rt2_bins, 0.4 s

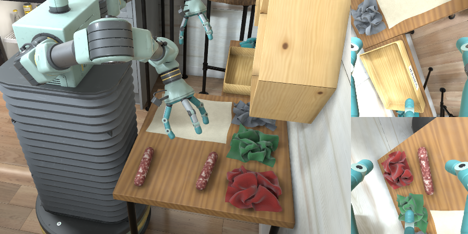R 504 -211 183, 46 -40 -80, -38 72 -58, 117, tips 0 -67 147, 57 33 147, -57 33 147. L 450 318 231, 31 -24 -92, -95 -18 -27, 142, tips 0 82 147, 71 -41 147, -71 -41 147. Base. Camera 618 -999 846, -16 77 -62, 98 20 0

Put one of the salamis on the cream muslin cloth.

0 138 128 113 136 165 168 105 128 137 129 118 123 129 138 123 129 128 128 128 128 128 128 0 128 128 128 128 128 128 128 128 128 128 128 128
